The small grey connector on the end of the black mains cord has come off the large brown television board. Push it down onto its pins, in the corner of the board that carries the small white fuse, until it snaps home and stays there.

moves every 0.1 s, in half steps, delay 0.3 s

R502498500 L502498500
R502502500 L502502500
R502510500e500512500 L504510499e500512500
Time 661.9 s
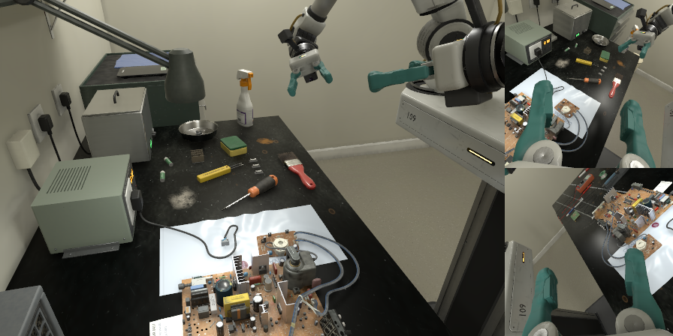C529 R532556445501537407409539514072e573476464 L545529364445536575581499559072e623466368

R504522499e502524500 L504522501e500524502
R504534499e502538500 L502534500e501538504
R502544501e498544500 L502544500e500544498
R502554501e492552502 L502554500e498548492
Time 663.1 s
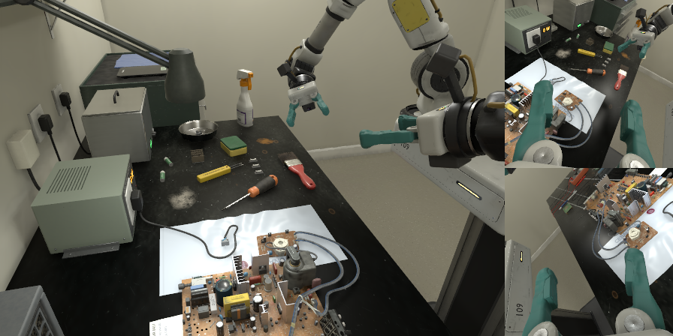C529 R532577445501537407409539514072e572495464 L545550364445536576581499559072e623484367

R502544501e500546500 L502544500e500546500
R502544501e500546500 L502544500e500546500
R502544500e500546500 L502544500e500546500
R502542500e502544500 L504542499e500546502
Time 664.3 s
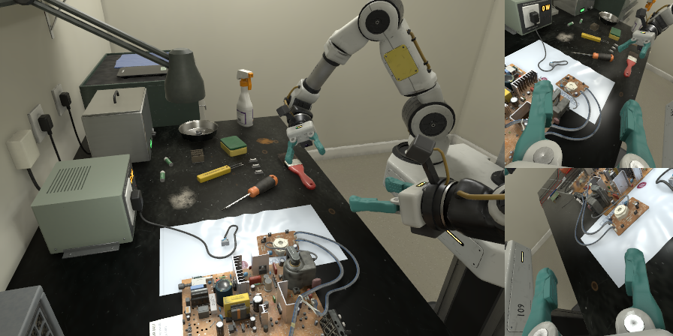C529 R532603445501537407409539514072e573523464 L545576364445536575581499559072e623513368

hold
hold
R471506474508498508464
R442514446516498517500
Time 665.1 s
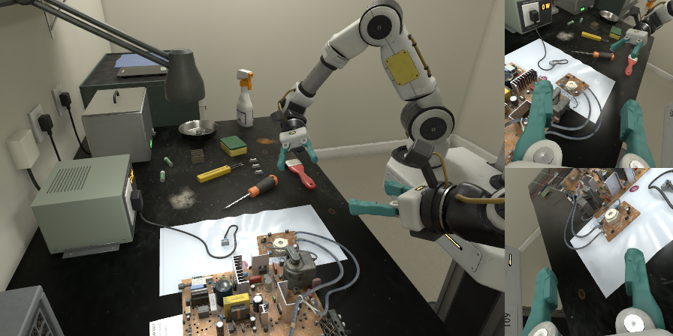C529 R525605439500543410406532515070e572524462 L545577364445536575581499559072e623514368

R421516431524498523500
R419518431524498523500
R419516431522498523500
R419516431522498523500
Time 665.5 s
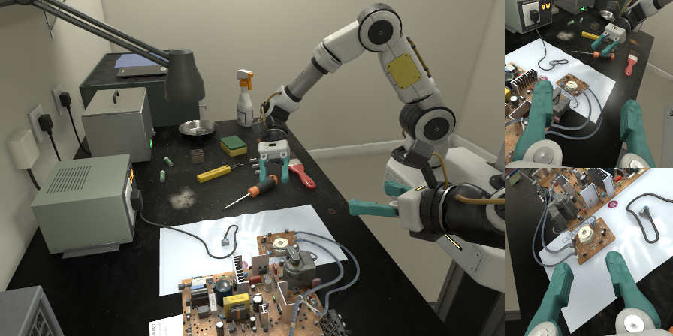C529 R509609425496556418403516516036e569526456 L545577364445536575581499559072e623514368

R425514436522498521500
R430514441521498520500
R440512449519498518500
R450510456516500515500
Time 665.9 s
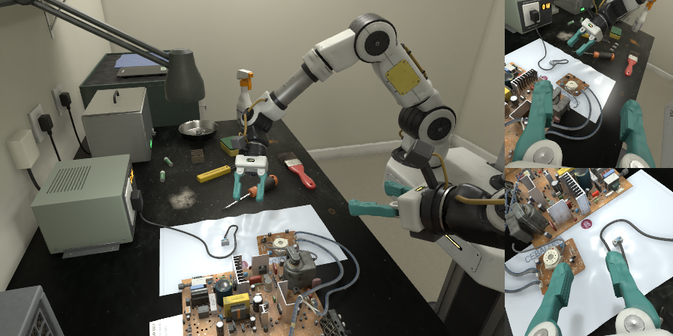C529 R494612412489567426401499514036e564530450 L545577364445536575581499559072e623514368

R469504473509500510500
hold
hold
R500498502
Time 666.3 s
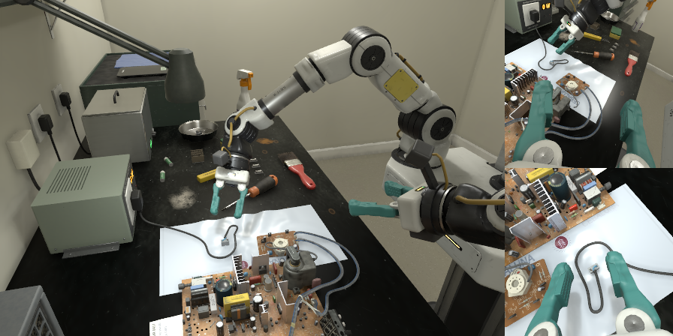C529 R483615402483573434402488512036e559536443 L545577364445536575581499559072e623514368

hold
hold
R502524501502500500490
R502550501
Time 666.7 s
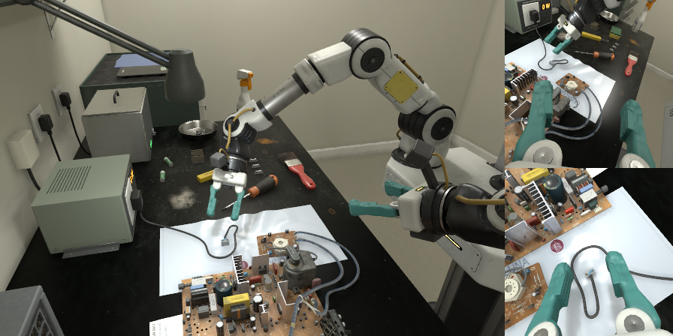C529 R482615401482573434402486512036e559537442 L545577364445536575581499559072e623514368

R502560501
R502548501
R502524501
R504508501500500502500
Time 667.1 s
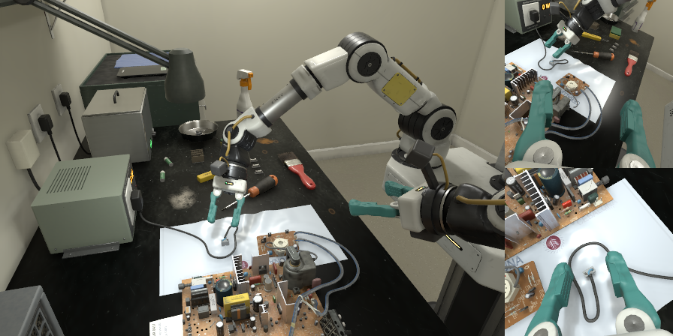C529 R482621401482574435402486512034e557539442 L545577364445536575581499559072e623514368

hold
R502498500
hold
hold
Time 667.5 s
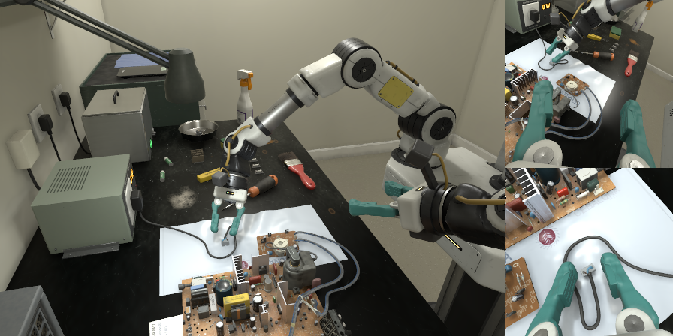C529 R482626401482574435402486512026e555542442 L545577364445536576581499559072e623514368

hold
hold
hold
R502496501
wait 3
R502508500500500498497
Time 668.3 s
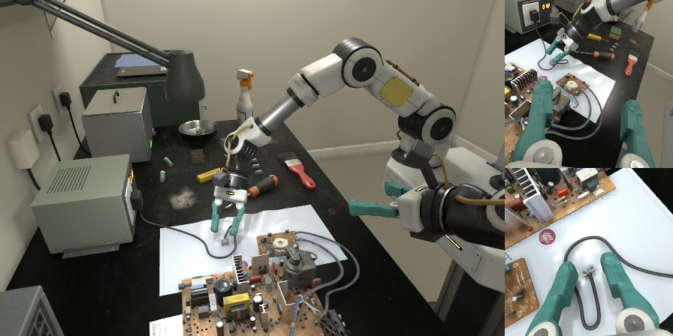C529 R482626401481574435402486512026e555542442 L545577364445536576581499559072e623514368

R504520499498500499500
R504524499
R502520501
R500516502
R502516501
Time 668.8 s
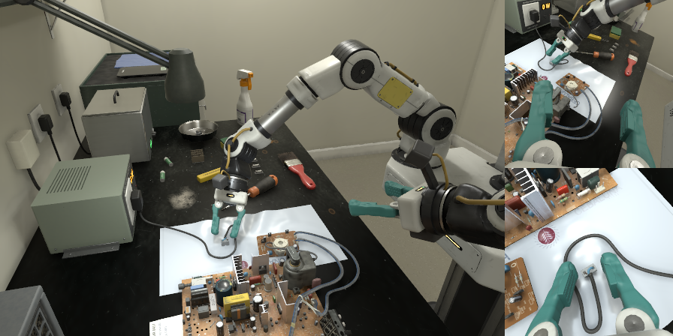C529 R482628401482573435402487512026e554543442 L545577364445536576581499559072e623514368

hold
R502504500
hold
R502500500500500500477
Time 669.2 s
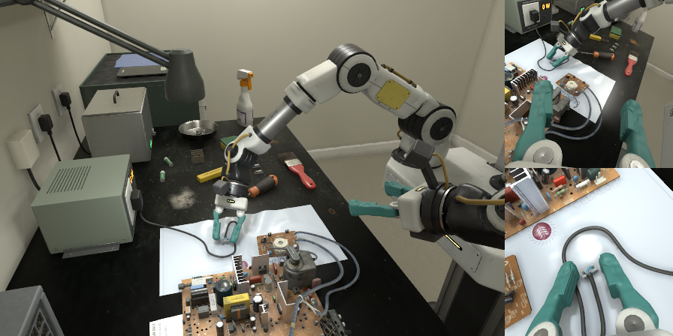C529 R482632401482573434402487512023e553545442 L545577364445536575581499559072e623514368

hold
hold
hold
hold
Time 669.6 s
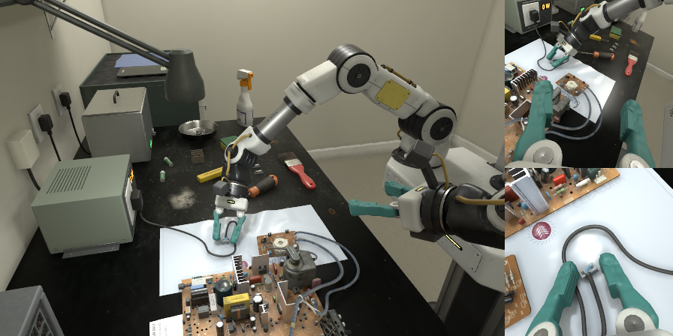C529 R482632401482573434402487512023e553545442 L545577364445536576581499559072e623514368

hold
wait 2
R497492495
R492484485
R482484469498498500500
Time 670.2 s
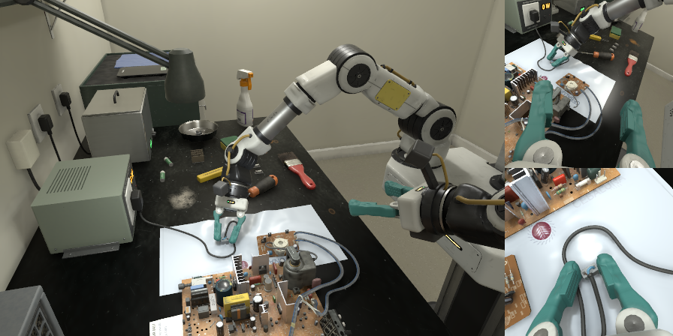C529 R482632401482573434402487512017e553545442 L545577364445536576581499559072e623514368

R477488458494498499500
R474496453491500498500
R472496453489500498500
R472496453489500498500
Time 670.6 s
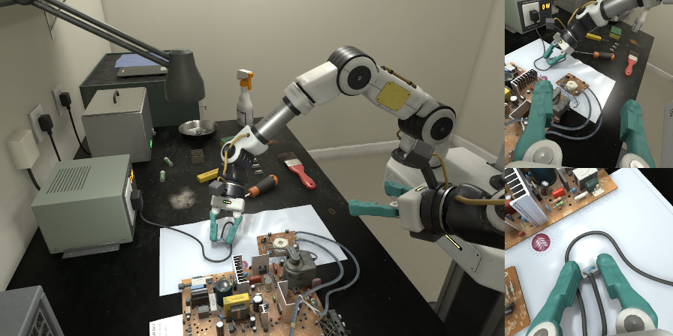C529 R480630397483573434401487511017e553546440 L545577364445536575581499559072e623514368

R472496451489500498500
R474496453489500498500
R475498455489500498500
R479498464
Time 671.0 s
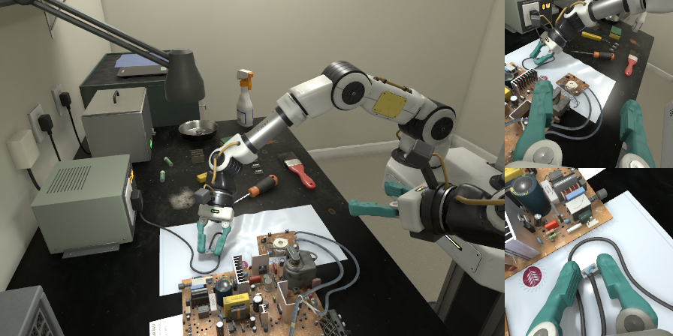C529 R474630388484569429401490512017e549553438 L545577364445536575581499559072e623514368

R483498473494502499500
R492496485
hold
hold
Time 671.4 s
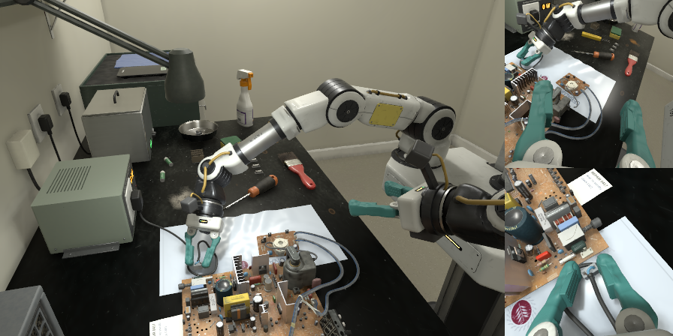C529 R469630379486565426401492512017e547562435 L545577364445536575581499559072e623514368

hold
hold
R501492496496498493500
R501486487492498485500 L502498501
R502488483494500485500
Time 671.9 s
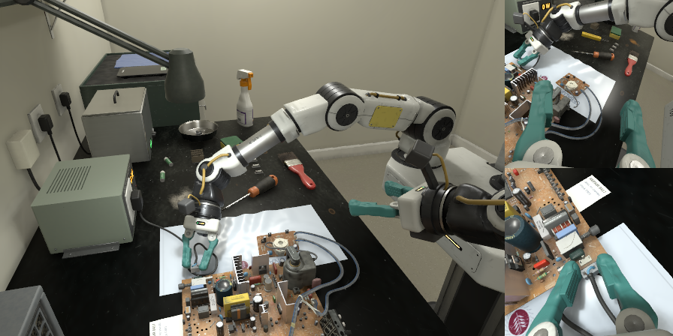C529 R469629378485564425401492513017e546564435 L545577364445536576581499559072e623514368

R504492483496500493500
R505496486
R504498491
hold
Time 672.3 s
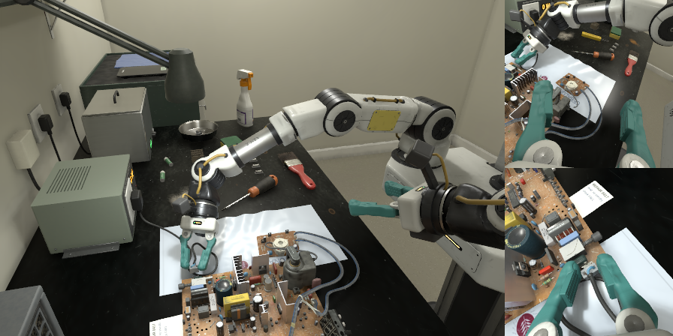C529 R469628375491563423401500512017e545568434 L545577364445536575581499559072e623514369

hold
R502498501
hold
hold
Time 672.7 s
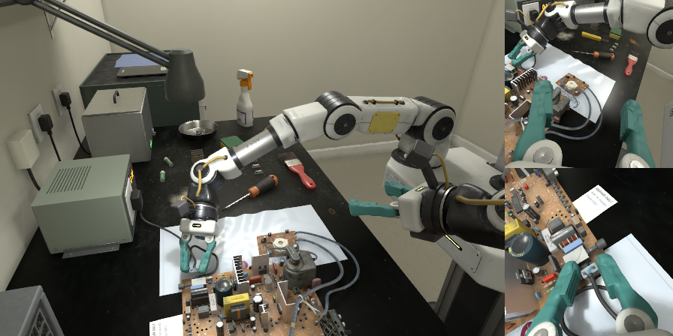C529 R469628374491562422401501512017e545569434 L545577364445536576581499559072e623514369

R502498500500500498500
R504498499
hold
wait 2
R500498502500502500500
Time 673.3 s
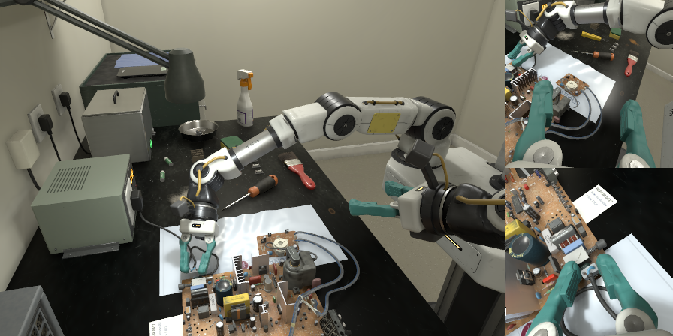C529 R469628373491562422401501512017e545569434 L545577364445536576581499559072e623514369

hold
hold
hold
hold
R504498501500500502500
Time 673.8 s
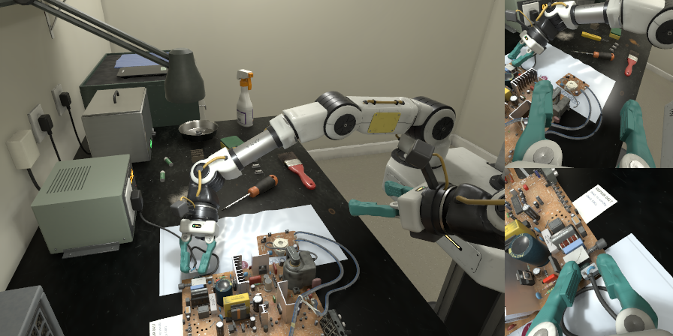C529 R469628373491562422401502513017e545569434 L545577364445536576581499559072e623514369

R504500501
hold
R502502501
R502502501
R502504501
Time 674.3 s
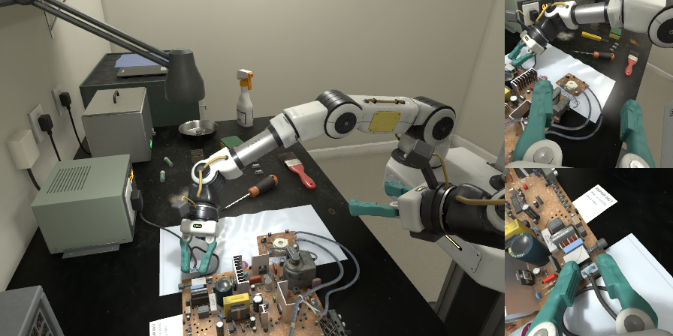C529 R469628373490563423401501513017e546568433 L545577364445536576581499559072e623514369

R502504501
hold
R502500501
hold
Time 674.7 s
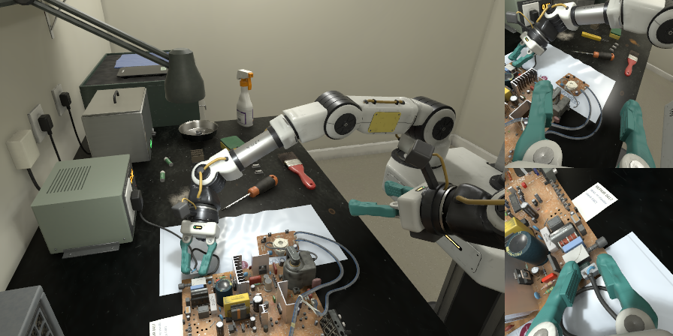C529 R469629374490563423401501513017e545568433 L545577364445536576581499559072e623514369

hold
hold
R502498501500500500510
R502498501500500500506
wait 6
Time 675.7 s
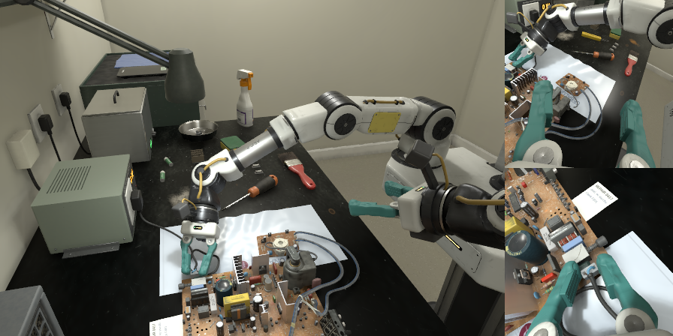C529 R469629374491562422401501513017e545568433 L545577364445536576581499559072e623514369

hold
R500492500
R500486500
R500482498
R499484496
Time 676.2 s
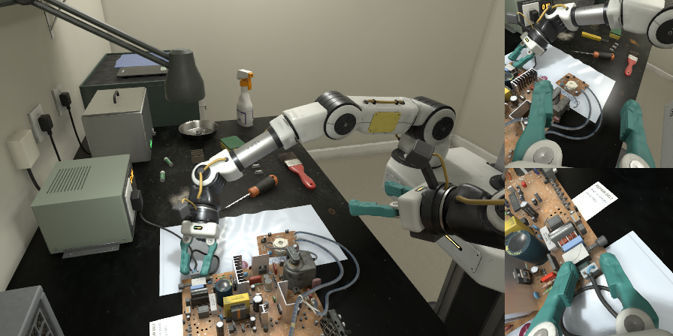C529 R469629374491563423401501513024e545568433 L545577364445536576581499559072e623514369

R499490496
hold
hold
hold
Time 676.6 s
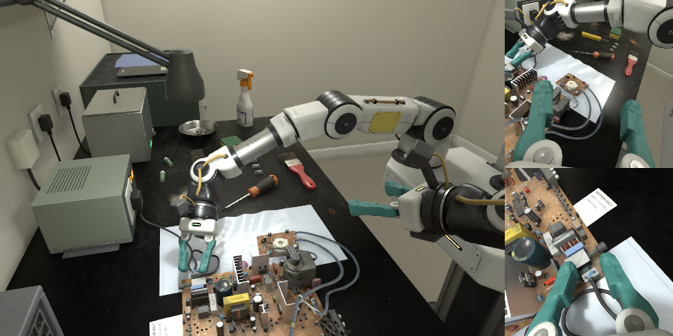C529 R469626373491563423401501513024e546568433 L545577364445536576581499559072e623514369

R502498501500500500476
hold
hold
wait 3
R502500501
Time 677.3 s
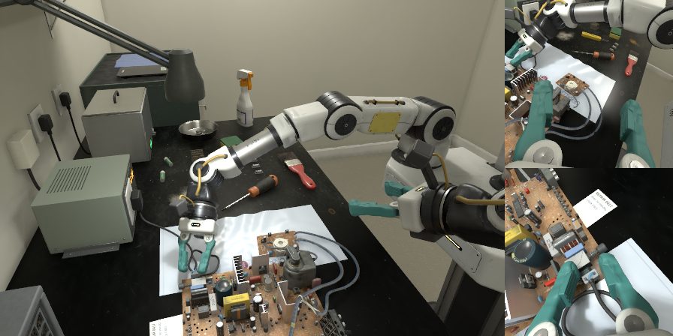C529 R469626373491563423401501513014e546568433 L545577364445536576581499559072e623514369

R503502503
R503504503
R502506501
R502508501
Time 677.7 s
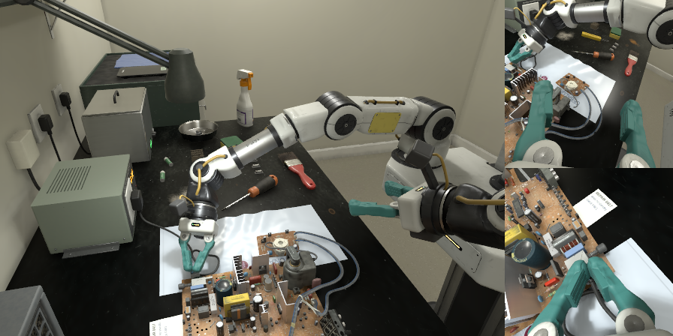C529 R469627373491563423401501513000e546568433 L545577364445536576581499559072e623514369

R502510501
R502512501
R502514501
R502514501
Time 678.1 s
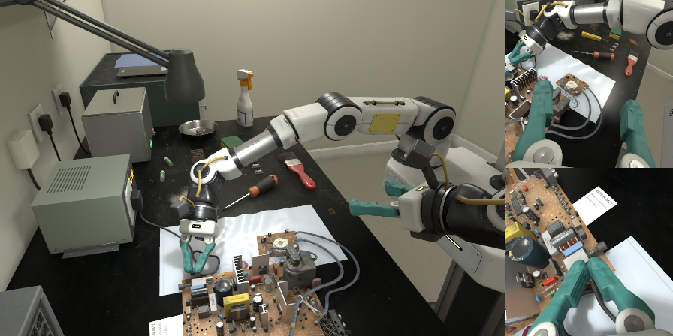C529 R469628373491562422401501513000e545569433 L545577364445536576581499559072e623514369

R502518501
R502522501
R502526501
R502528501
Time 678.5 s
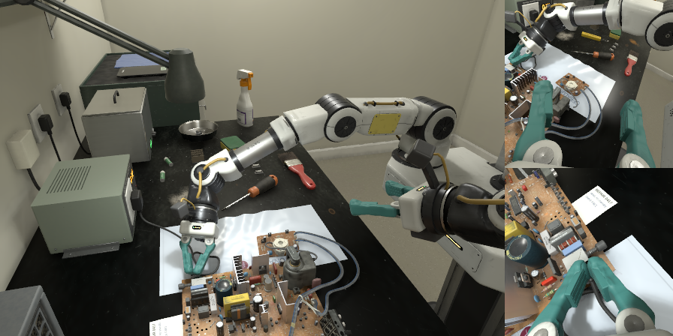C529 R469628373490562422401501513000e545570433 L546577364445536575581499559072e623514368

hold
hold
R502510501
R502494501504500499540
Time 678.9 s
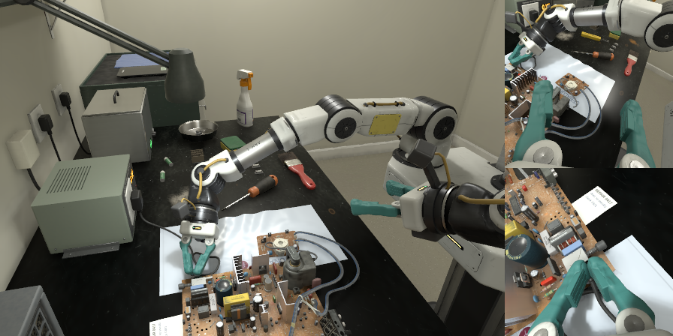C529 R469629373490561422401500513000e545571433 L546577364445536575581499559072e623513368

R503478503504500499540
R504458507502500500540
R509434518500498500540
R514422534500498500540
R519416551500500500526
